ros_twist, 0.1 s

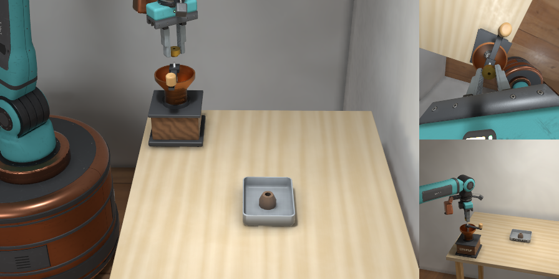R 700 1 236, 0 0 -100, -38 -92 0, 27. Camera 1664 -1142 939, -51 67 -54, 81 59 -2

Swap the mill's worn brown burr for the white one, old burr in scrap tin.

twist: {linear: {x: 0.001, y: 0.001, z: -0.004}, angular: {x: 0.00, y: 0.00, z: 0.00}}
gripper: {position: 0.000}
